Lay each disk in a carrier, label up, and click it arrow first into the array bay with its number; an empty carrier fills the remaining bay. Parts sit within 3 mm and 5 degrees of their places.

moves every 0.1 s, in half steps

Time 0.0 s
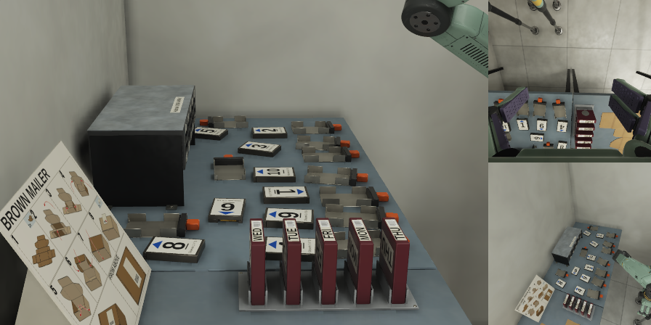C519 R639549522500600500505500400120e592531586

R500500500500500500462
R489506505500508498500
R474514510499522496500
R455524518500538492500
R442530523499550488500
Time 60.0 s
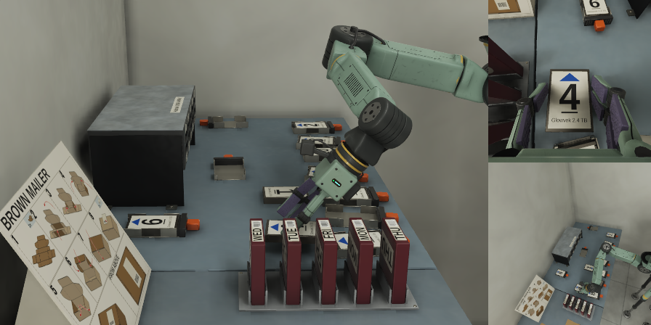C519 R523621532436577505508500600069e557559617

R529462573500504500500
R539476592500504500500
R545488603500504500500
R550498600502506499500
R555506595502506499500
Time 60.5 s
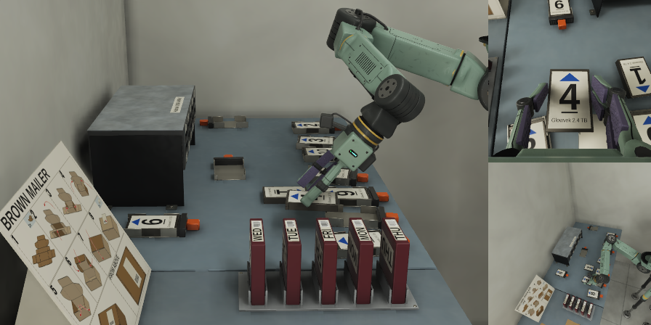C519 R535617557436576507511500599069e562551639

R555514579
R553520560502504499500
R549522535
R542522514
R529514502
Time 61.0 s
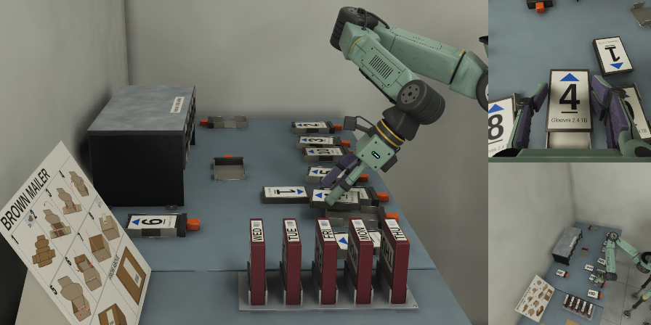C519 R548622568436576509514500599069e565552647

R515508499
hold
hold
R500498500
R511502499499500503500
R530508493500498509500
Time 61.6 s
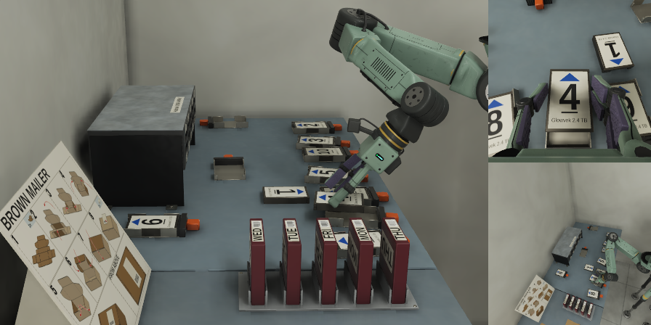C519 R549623568436576509514500599069e565552646

R535514490500498509500
R525514495
R515516499502500499500
R511514499
R506516499500500496500
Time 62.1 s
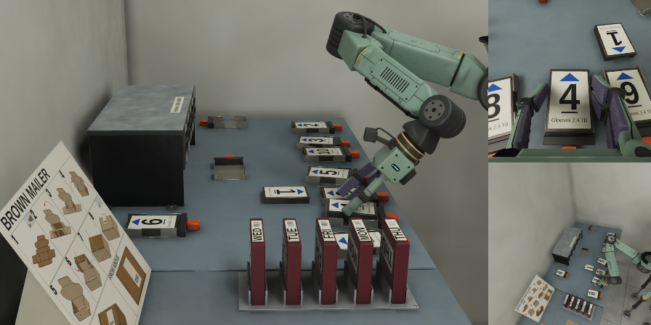C519 R555627567433574509513499599069e562554640

R502518499498500492500
R498514501498500492500
hold
R500500500
hold
hold
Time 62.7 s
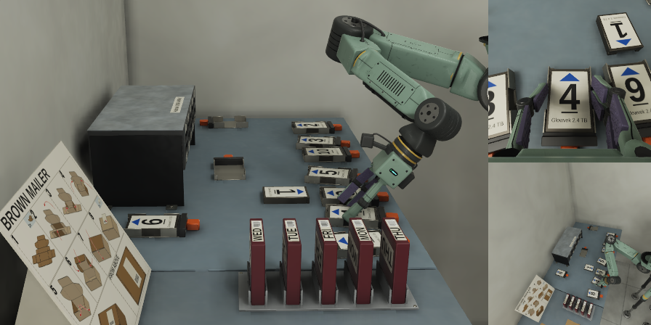C519 R555630567436577508513500599069e562556642

R500500500500500500512
hold
hold
hold
hold
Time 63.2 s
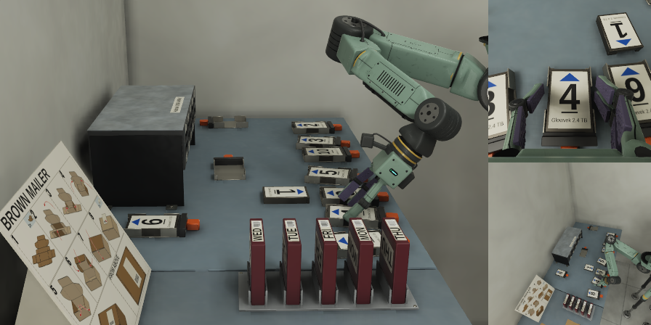C519 R555630567436577508513500599081e562556642

hold
R500488500
R500468500
R490450510500498500500
R473440526500496500500
R448444547500494500500
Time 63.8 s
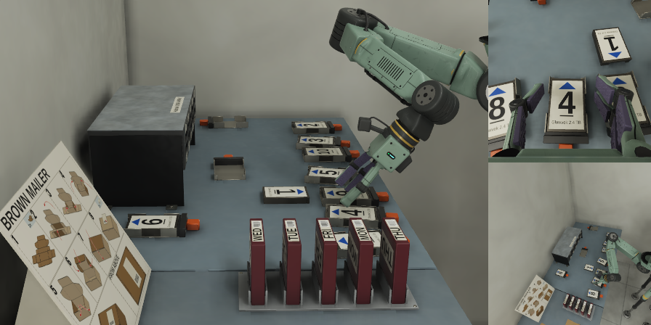C519 R553620569436577507511500599081e566551648

R424454569500490500500
R413472582500488500500e577494620
R407486588500486500500
R413502582499486503500
R426518573499490503500
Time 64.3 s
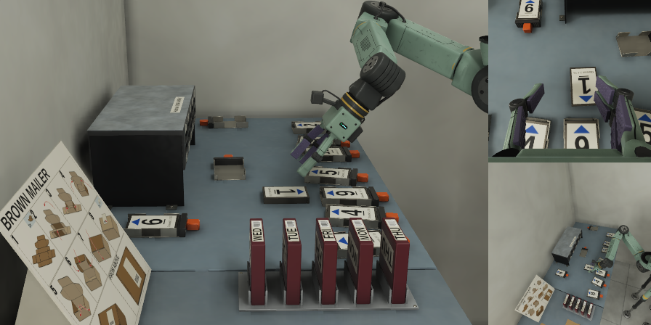C519 R530613590436577500500500600081e585552677

R448532551500494500500
R472542524500496500500
R489536508
R498518501
hold
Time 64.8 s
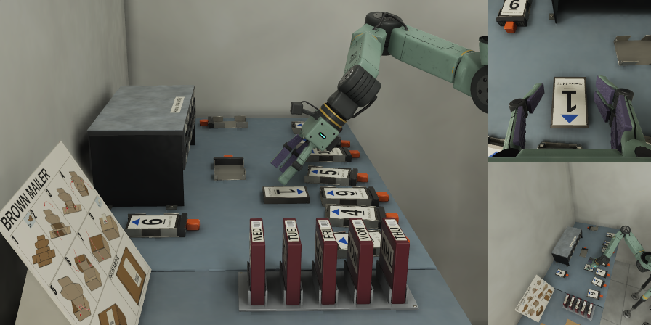C519 R523621597436577498497500600081e588558683

hold
hold
R498522501
R498544501
R497546499
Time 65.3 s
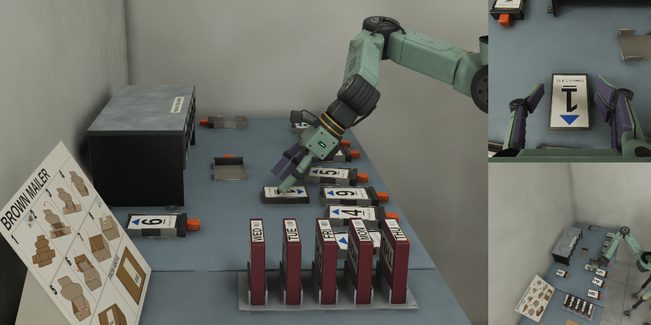C519 R522628597436577498497500600081e587562683

R500532500
R500516500
hold
R500500500
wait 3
R500500500500500500479
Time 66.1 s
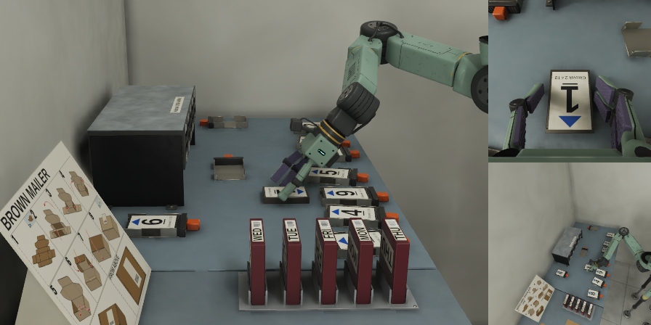C519 R522630597436577498497500600081e586564683

hold
hold
hold
hold
hold
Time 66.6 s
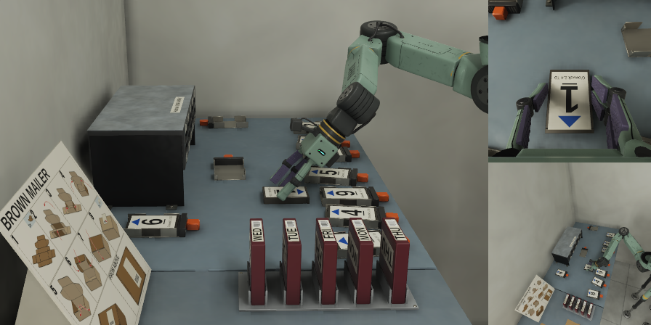C519 R522630597436577498497500600070e586563683

hold
hold
hold
hold
R500490500e503490501
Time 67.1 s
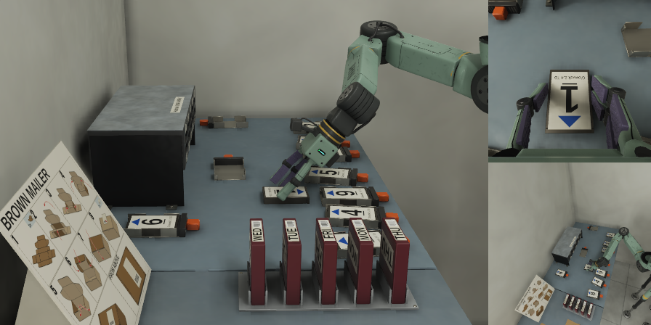C519 R523630597436577498497500600069e586563683

R500472500e507476501
R496456505500506500500
R488450511500518500500
R477456517500530500500
R472470524500542500500
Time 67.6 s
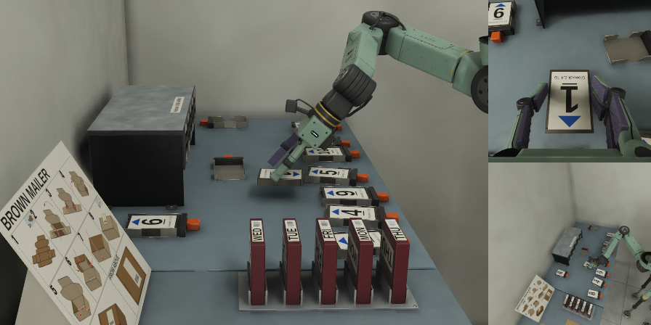C519 R519620600437577508513500599069e586557681

R465478531501554502500
R457484537501562502500
R452490545500570500500
R447494552500578500500
R446498555500582500500
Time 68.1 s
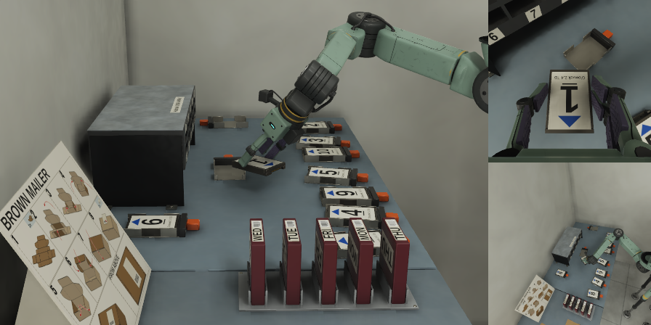C519 R506617612455577544570500571069e574556667

R448502556502580499500e458496432
R455506552503570501500e467488436
R458506548501562502500e473496446
R464510547501552502500e480498456
R470514549501542502500e484504467
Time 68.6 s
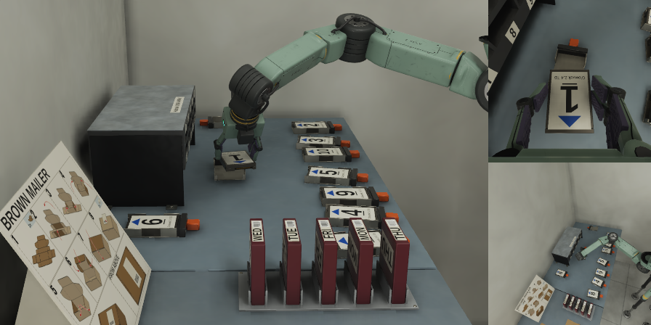C519 R495619625488577563598499519069e565556651

R478516547501530502500e492510486
R486518542500516500500
R494514531
R499506514
hold
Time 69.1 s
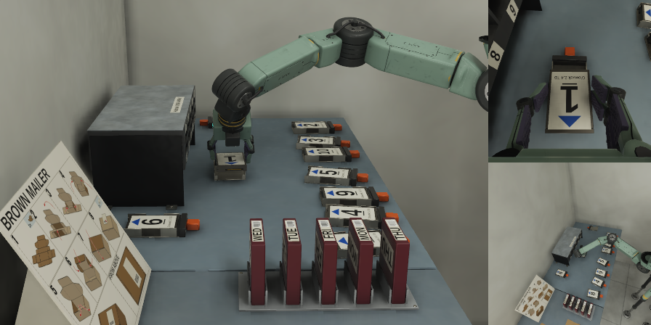C519 R493622633495577564600500509069e564559650

hold
hold
R496506525494504501500
R493514545488506500500
R494518542
R497516524497502499500
